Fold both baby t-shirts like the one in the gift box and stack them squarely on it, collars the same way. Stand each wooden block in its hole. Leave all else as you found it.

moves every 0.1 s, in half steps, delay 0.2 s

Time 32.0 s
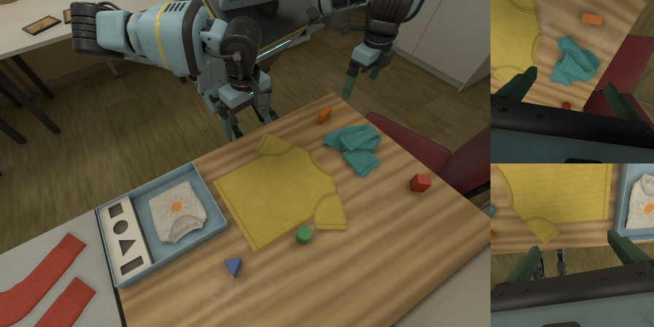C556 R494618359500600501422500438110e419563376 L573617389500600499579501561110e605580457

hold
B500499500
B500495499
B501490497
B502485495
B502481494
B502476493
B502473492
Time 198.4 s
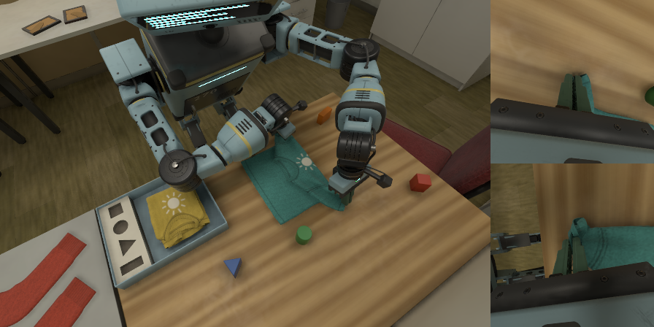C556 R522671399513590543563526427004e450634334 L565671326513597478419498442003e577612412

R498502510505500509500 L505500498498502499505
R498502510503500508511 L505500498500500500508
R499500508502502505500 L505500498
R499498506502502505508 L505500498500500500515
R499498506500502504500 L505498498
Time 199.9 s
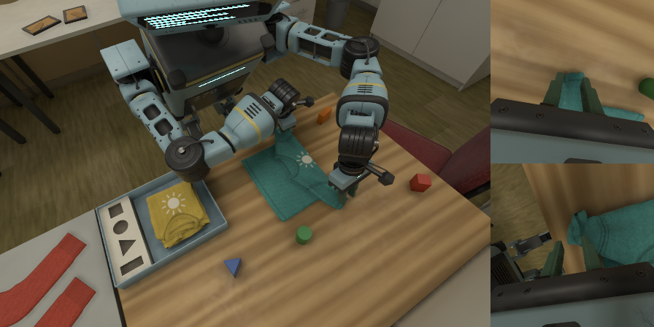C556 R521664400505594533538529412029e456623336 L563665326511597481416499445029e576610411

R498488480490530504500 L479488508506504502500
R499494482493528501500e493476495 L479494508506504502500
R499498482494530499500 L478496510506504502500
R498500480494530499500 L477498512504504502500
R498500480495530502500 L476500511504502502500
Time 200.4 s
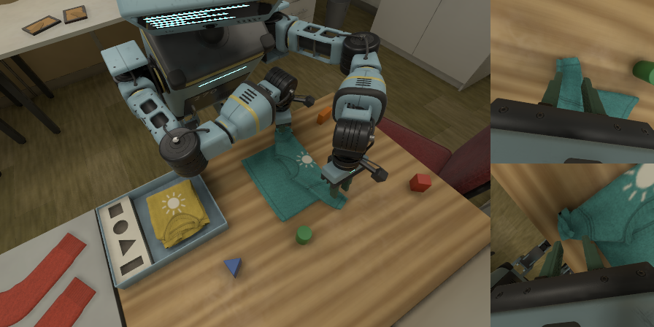C556 R520660395508598520510520402032e456615335 L557661329509599485414500449032e575606410

R498500480495532502500 L477500512506502502500
R497500477494534499500 L475500513506504502500
R497500477494534499500 L474500515506504502500
R496500479496534500500 L474500515
R496500479496534500500 L472500514504502502500
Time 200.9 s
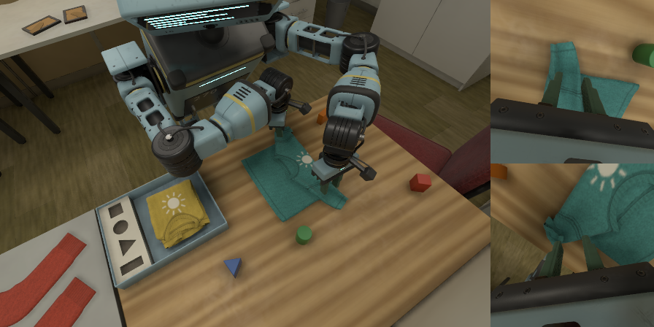C556 R520660389513598511479514403032e453612334 L550660332506599489412500452032e575606410

R497500477493534501500 L474498515506504502500
R497500477493534501500e494484498 L471498516505504504500
R497500477496534500500e493484497 L473500517505502504500
R497500477496534500500e493486497 L474500515504502502500
R497500477495532502500 L474500515504502502500
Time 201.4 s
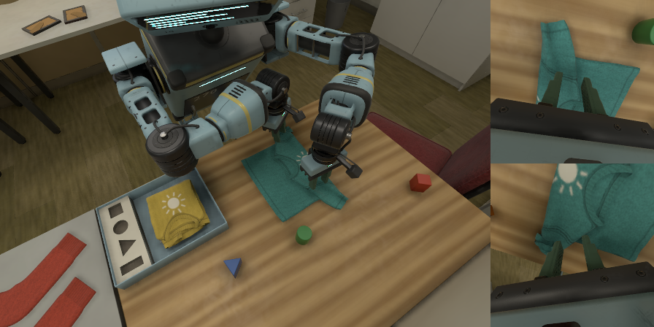C556 R519660383515599501449509414032e451609333 L542660336504600493411500455032e574606410

R496500479495532502500 L474500515504502502500e496490498
R496500479496530500500 L476500516504502502500
R496500479496528500500 L477498514504502502500
R497500481496528500500 L477500514504502502500
R497500481497526501500 L477500514504502502500
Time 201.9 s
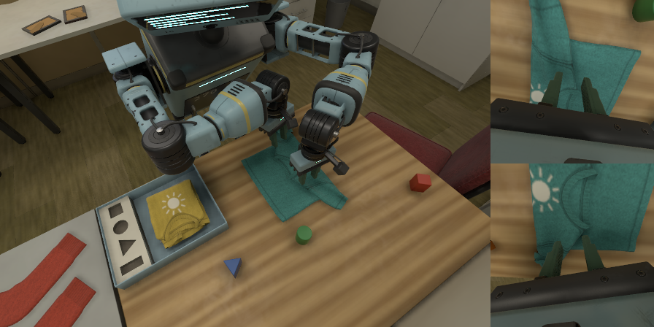C556 R518660377513599493425505434032e450606332 L536660341503600496410501456032e573605409

R496500483497524501500 L479500513503502503500
R498500484497522501500 L482500512
R499500487497518501500 L485500509502500501500
R499500493497510501500 L491500505
hold
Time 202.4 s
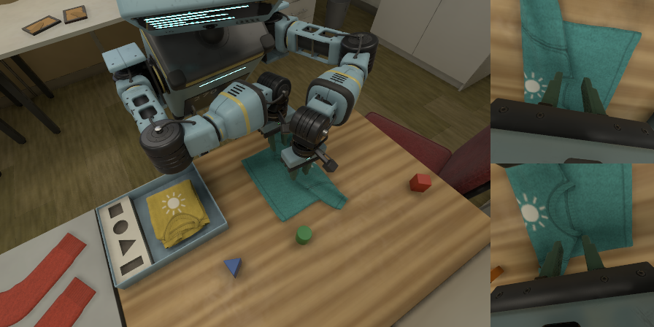C556 R517660372510599487412502453032e450605332 L530660344500600499409500458032e573605409

hold
hold
R504508506500502500500 L506508507
R507516509501504498500 L509516515502498501500
R511522511501504498500 L512522518502496501500
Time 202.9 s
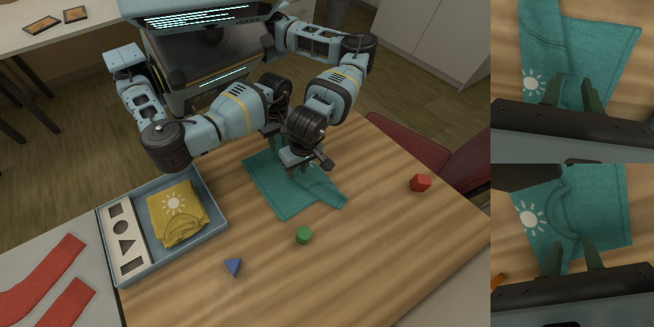C556 R517660371509599485409502458032e450605333 L529660345500600499409500458032e573605408

R509526510500504500500e514506508 L513526516500496500500
R507526509500504500500 L512526514
R507522509 L508524512499498502500
R504522506 L505522509
R503520503 L503520503
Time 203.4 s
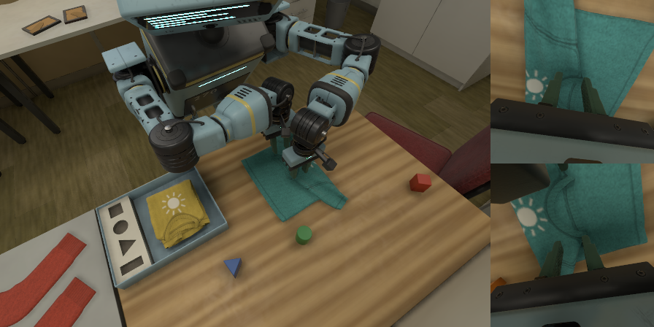C556 R519666374509599485408502461032e453607334 L532666349500600500410500456032e576608411

R501520503 L500520500
R499518502 L499520502
R500516500 L499516502
R502512501 L502512501
R502506501
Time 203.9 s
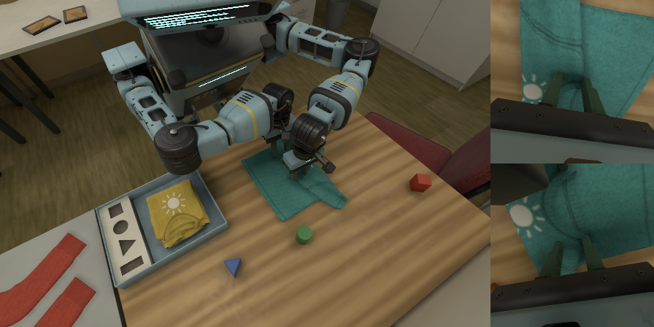C556 R520672374509598485408502461032e454611335 L532672350499600500411499455032e578612413

L500502500
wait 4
R500502500 L500502500
R500504500 L500504500
R500506500 L500506500
R501504498 L500506500
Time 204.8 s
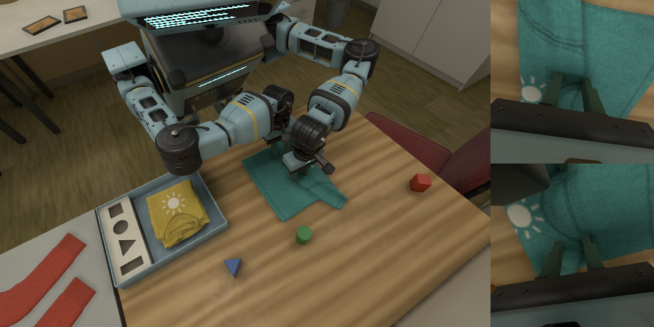C556 R520673375509599485408502461032e455612335 L532673350500600500411499455032e578612413

R501504498 L500506500
R500504500 L500506500
R500506500 L500506500
R501506498
R501506498
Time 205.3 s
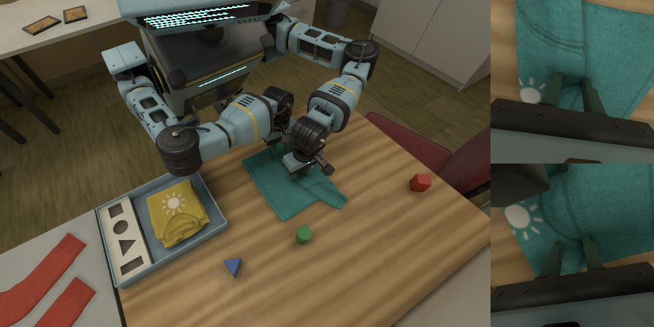C556 R520674374509599485408503461032e455612335 L532674350500600500411500455032e578613413

hold
R501504498 L500506500
R501506498500500500497 L500506500502500501497
L502506501
R504504500500500500493 L504506502500500500496
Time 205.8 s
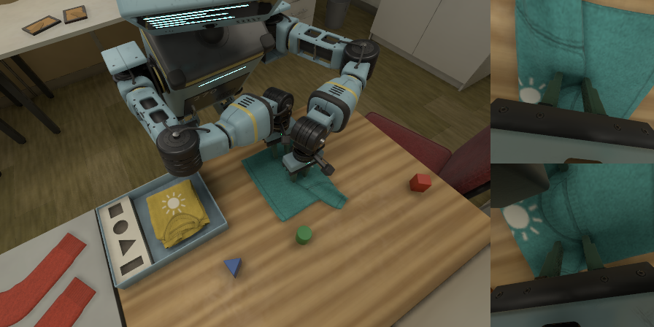C556 R520675374509599485408503461032e455613335 L532675350500600500411500455031e578613413

L506506502
R504504502500500500496 L506506502500500500495
R506504502 L506504502
R506506502500502500495 L505506504502500501495
R506506502 L507506505
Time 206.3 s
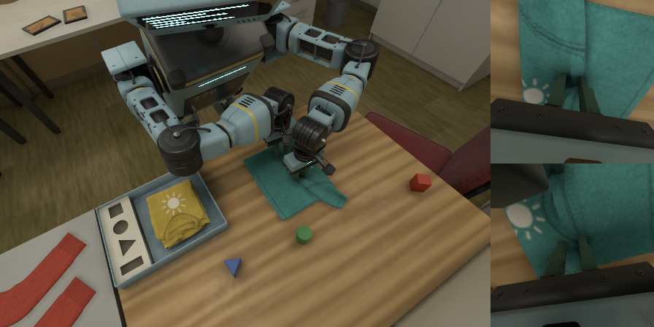C556 R521675375509598485408503461021e455613335 L533674351500600500411499455022e578613413

R504504502500500500495 L507506503501500498495
R506504502 L507506503
R506506502502500501496 L507506503500500500496
R506506502 L507506503
R504504502500500500497 L507504503502500501497
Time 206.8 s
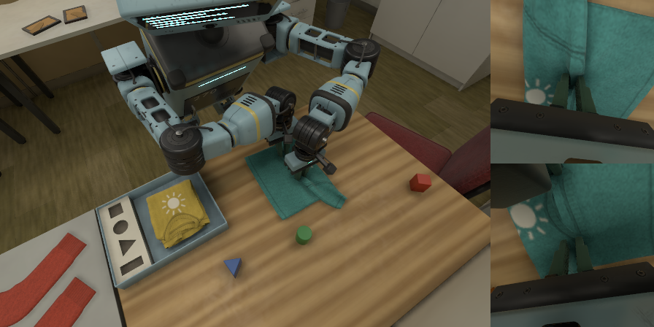C556 R522675375509598485408503461010e456613336 L534674351500600500411500455009e579613414

R504504502 L507506503
R506506502 L506506502
R506506502 L506506502
R506504502 L507506503
hold
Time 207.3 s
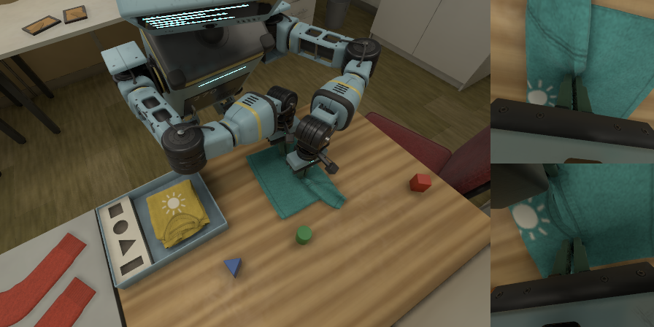C556 R523675376509598485408503461007e457613337 L535674352499600500411499455004e580614415

R502506501
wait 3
R502498501 L504500502
R502492501 L504492502
R502484501 L502484501
R500478500 L500478500499500497500
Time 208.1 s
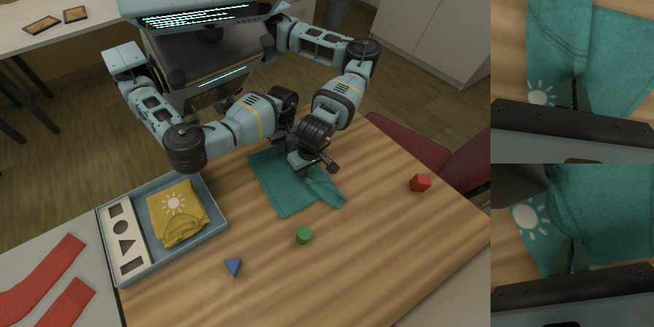C556 R524675376509598485408503461006e458613337 L536674352499600500411500455004e580613415

R500474500499500502500 L500476500
R500476500 L500478500
R500480500 L500482500500498500500
R501484498 L500484500
hold
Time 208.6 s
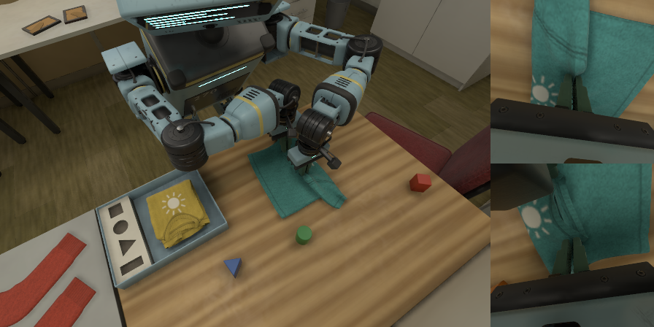C556 R524669376508598485408502461006e458610337 L536669352500600500411500455004e580611415

R500498500
hold
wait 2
R496504498500498500500 L500498500
R492508499 L498496499
R490508498 L499496497499502502500
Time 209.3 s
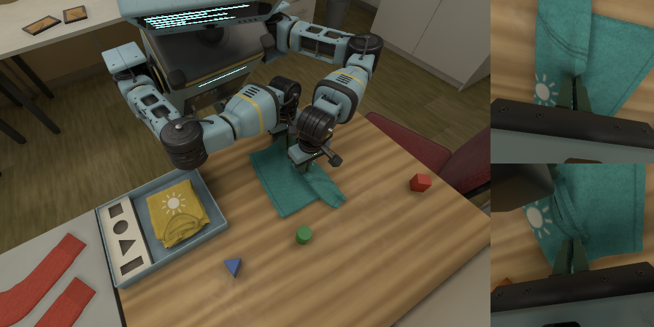C556 R524667376508598485408502461006e458609337 L536667352500600500411500454004e580610415

R493506497501500498503
R494504498 L500498500
R496502498502500501516 L500498500
hold
R498500499500500500508 L502498501
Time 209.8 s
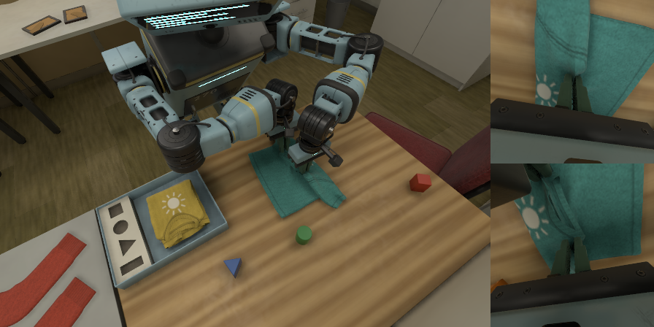C556 R522668375509598485408503461008e456610336 L536666352500600500411500455004e580610415

R496498500
R494498498 L502496501
R491498496501500498500 L502494501501500498500
R483496493502498496500 L504490502502500496500
R476494490503496493500 L507486503504500495500
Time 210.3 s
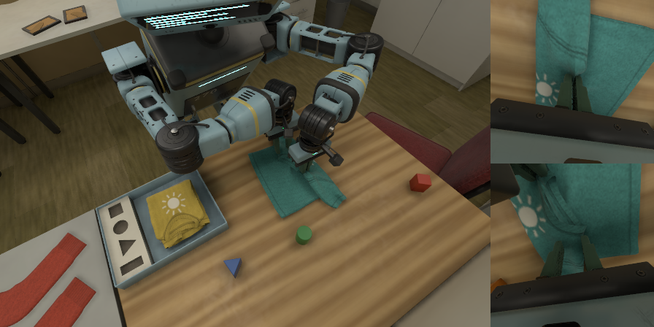C556 R521668375509599486408503460030e455610335 L536666352500600500411500455004e580610416

R471494487506496492500 L509484504505500493500
R470494489506496492500e453500473 L509484504503500493500
R473496491506496492496e456500477 L508484506502500494500
R479500493506496492500e462506482 L510484507504500495500
R484506496504496491489 L511486505
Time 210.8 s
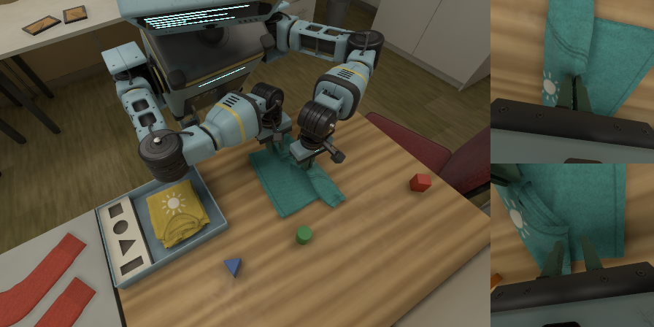C556 R515667372516598490410510458030e446611330 L538662353505600503411505455004e579607415

R488512497503498493500 L509488504502500496500
R490514498505498493494 L509488504502500496500e500484504
R492514499505498493500 L509490504
R494514499503498493500 L507492503501500498500
hold
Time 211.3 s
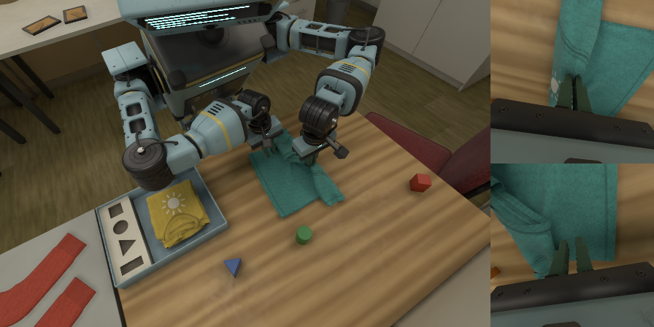C556 R510669371524597494412519456012e437613326 L541658354508600505411509456004e579604416

hold
R500500500
hold
R500502500500500500497
R506504502 L502500501
R513506505503500499497 L503500499499500502500
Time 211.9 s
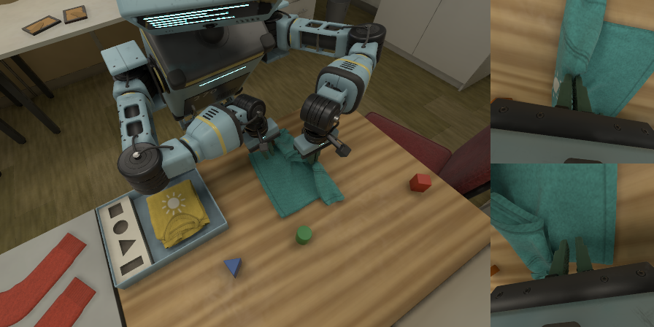C556 R510671371527596496413522455012e434615325 L542657355509599505411510456004e580603416

R518508508 L504498500498498504500
R520508509502502496495 L504498500498498504500
R518508508
R515508506501500498500 L500498500499500502500
hold
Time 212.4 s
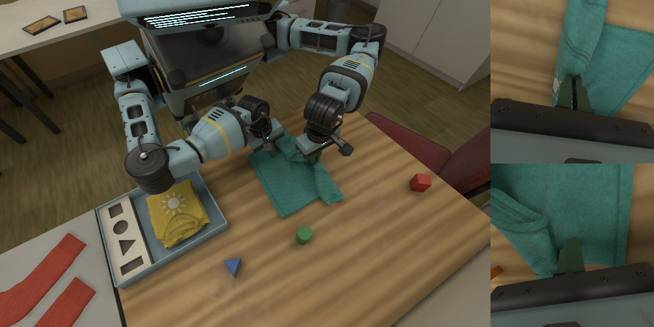C556 R514673373529596497413525456000e438618326 L543657355507600504411508455004e580603417

hold
hold
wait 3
B500504500
B500512500
B500521500
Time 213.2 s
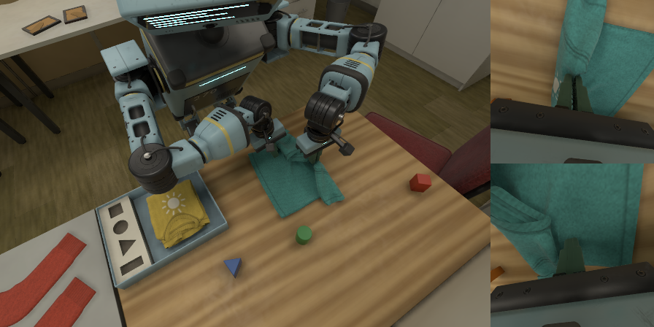C556 R515673373529596498414525456000e439618326 L542657355506600504411507455004e581603417

R506500502500500500500 B500527500
B500529501
R500500500 B500528501
B500524500
B500517500
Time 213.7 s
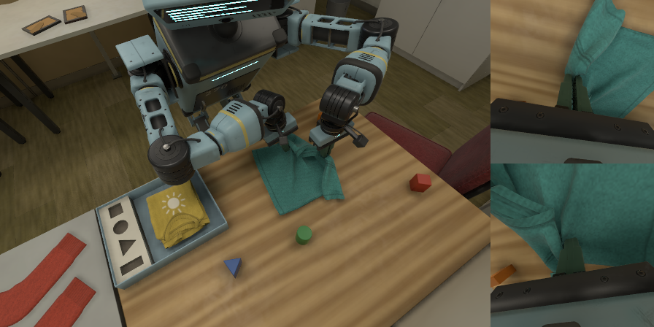C556 R526673380529596498414525456000e448618332 L554657361506600504411507455004e590603423

L498500499 B500508500
hold
hold
hold
hold
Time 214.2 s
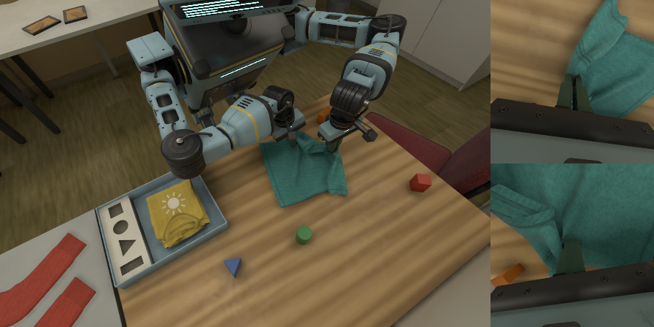C556 R531673383529596498414525456000e455618336 L559657365506600504411507455004e597603427

hold
hold
R493496497499500502500
R484490491498502506500
R479488489495504507500
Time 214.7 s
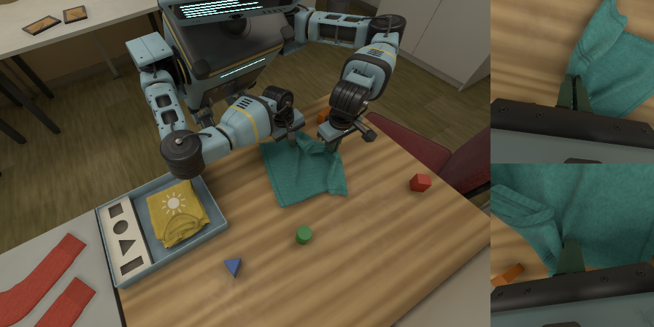C556 R531673383529596498414525456000e455618336 L559657364506600504411507455004e597603427

R475488487496504509511
R470490483499508513500
R465490481499512517521
R465492481503514519500
R467496481505514519504
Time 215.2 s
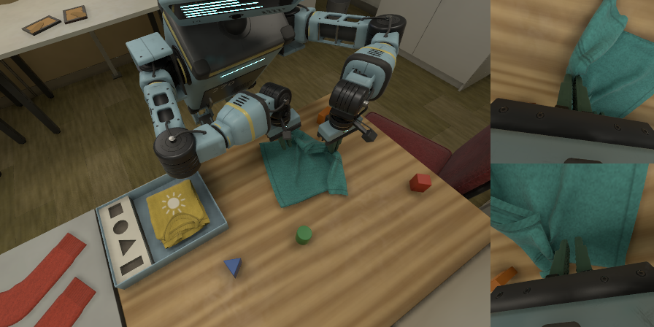C556 R524670379520598494410516460017e452615335 L559657364506600504411507455004e597603427

R469504485507512518500
R475510487508508517500
R481516490508506512500e489502495
R484518491505506509500
R491510496502504505500
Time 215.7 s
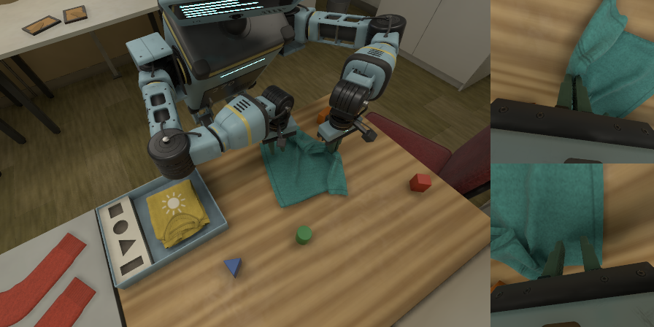C556 R516671375503600498404503471026e449614334 L559657364506600504411507455004e597603427

hold
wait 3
R500502500
R501504498
R501508498
R500510500
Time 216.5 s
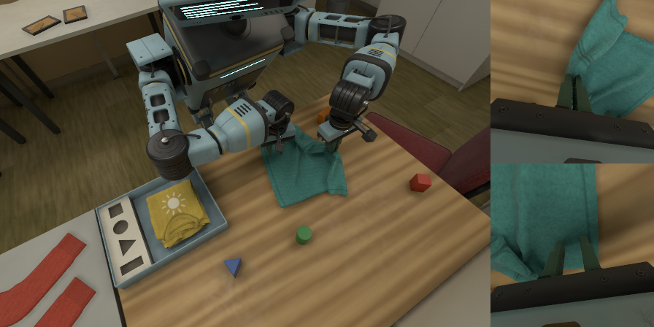C556 R515673374500600500404500473026e449615334 L559657364506600504411507455004e597604427

R500510500
R500510500
R500510500
R500508500
R500500500
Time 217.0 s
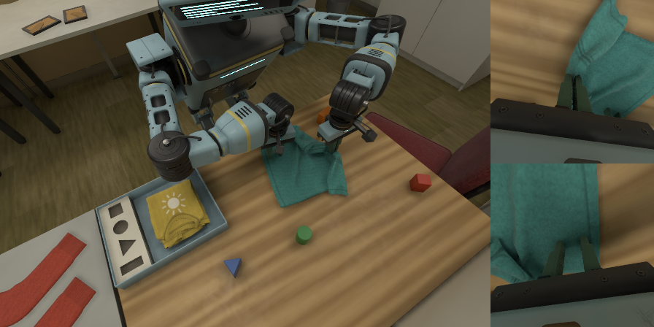C556 R515675374500600500404500473026e449616334 L559657364506600504411507455004e597604427

hold
hold
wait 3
R495500496500498500500 L501500498498502504500
R491500492500496500500 L503500499496506509500
R488502488500496500500 L504500500495508511500
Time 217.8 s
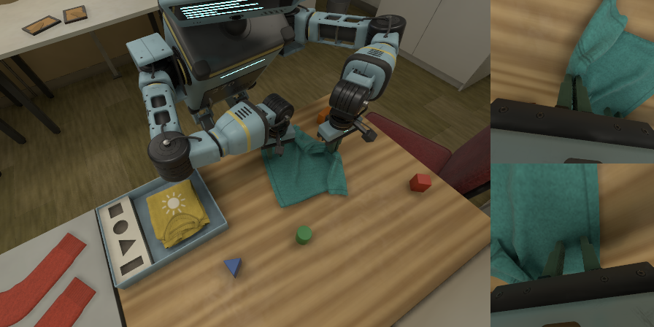C556 R515675374500600500404500473026e449617334 L559657364506600504411507455004e597604427

R488502486500494500500 L505500498495510513500
R487500486499494502500 L503502497496510516500
R483502484499494502500 L505502498495510517500
R484502482500492500500 L505502498495512517500
R482500481500492500500 L505500498493514517500
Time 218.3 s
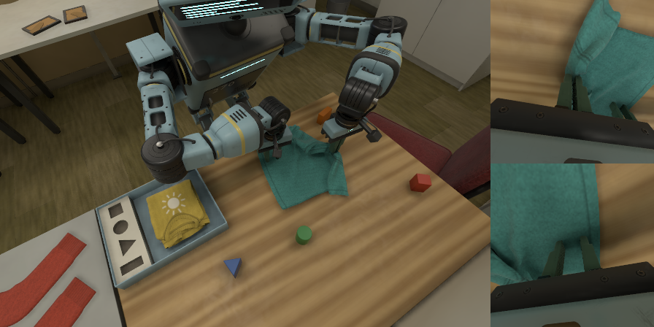C556 R512675371500600500405500468026e445617332 L560657364495600500408496461004e600607431

R482502481500492500500 L504500495492514518500
R482502481500494500500 L505502498494512519500
R482502481500494500500 L505502498494512519500
R482502481500492500500 L505500498492512518500
R484502482500492500500 L506500496492512518500
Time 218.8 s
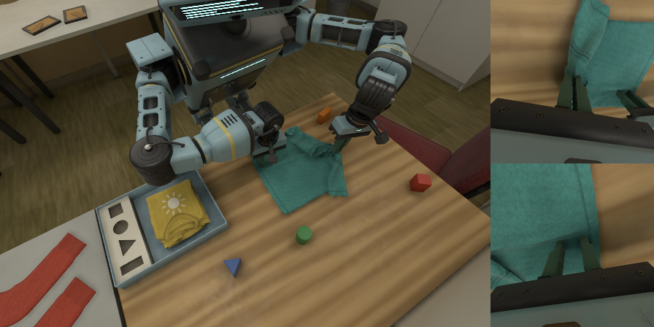C556 R507675366500600500408500462026e438617331 L561657363478597495406478474004e604612436

R483502484499494502500 L506502496495512517500
R485502485499494502500 L505502498496510516500
R487502486500494500500 L503500497495510513500e504506506
R488502488500494500500 L503500499495508511500
R489502489e489492500 L503500499496506509500
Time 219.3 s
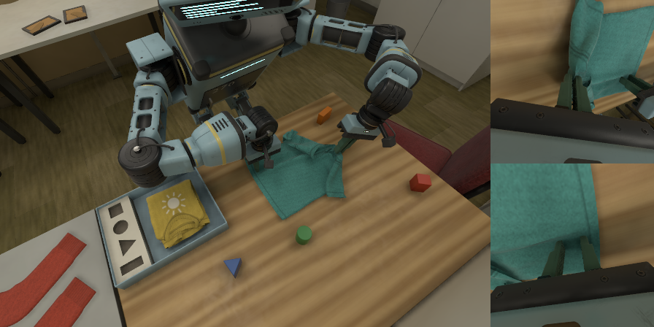C556 R502675362500600500410500456026e432617330 L563657363462592493409461486004e606617439

L503500499498504506500
hold
hold
hold
hold
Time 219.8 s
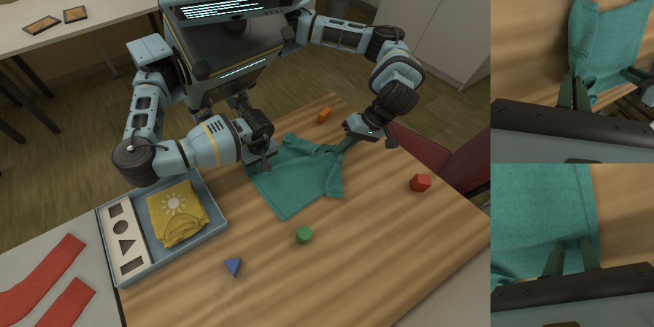C556 R500675360500600500411500453026e429616330 L563657362456589493411455492004e606618441

hold
R504490502504500495500
R507480503507498490500
R513474505509498484500
R517474507510500482500
R518478508513500479500
R520482509514500478503
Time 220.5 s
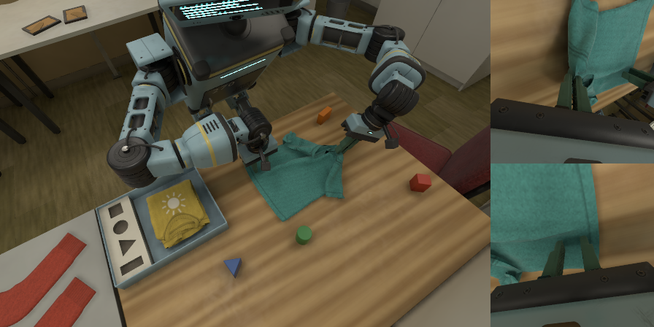C556 R502672360507600504412508453026e426616330 L563657362456589493411455492004e606618441

R526484511514502478500
R529484513515500476504
R531486513515500474500
R532486511515500474500
R531492513515500476500
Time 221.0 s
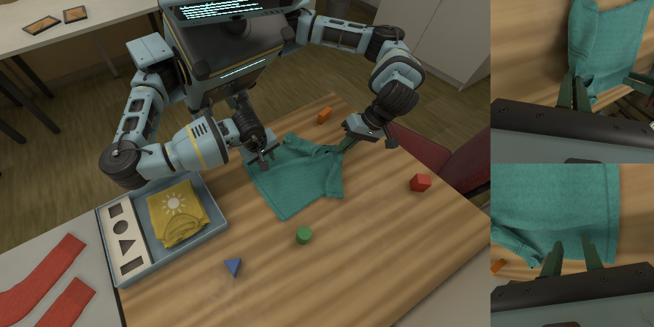C556 R508667363527595517416532456031e420619330 L563657362456589493411455491004e606618441

R531496513512500477500
R533498514511500479500e495520502
R533502514512500481503e501520503
R533504514512500481500e498528504
R533504514510500481500e500528504
